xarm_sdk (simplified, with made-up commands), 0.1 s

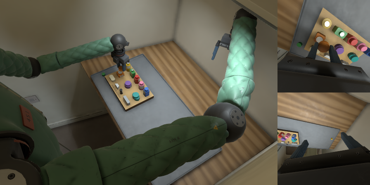R 974 -126 367, -24 -13 -96, 35 -93 3, 110. L 672 349 117, 0 -1 -100, 17 -98 1, 37. Camera 234 -410 1085, 34 46 -82, 79 -61 -1
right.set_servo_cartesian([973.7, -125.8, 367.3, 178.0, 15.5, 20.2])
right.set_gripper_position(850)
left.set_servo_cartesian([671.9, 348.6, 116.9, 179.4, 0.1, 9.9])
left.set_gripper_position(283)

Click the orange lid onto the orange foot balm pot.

right.set_servo_cartesian([973.9, -126.0, 367.1, 178.0, 15.5, 20.2])
left.set_servo_cartesian([669.4, 367.1, 92.6, 179.6, 0.0, 10.0])
left.set_gripper_position(207)
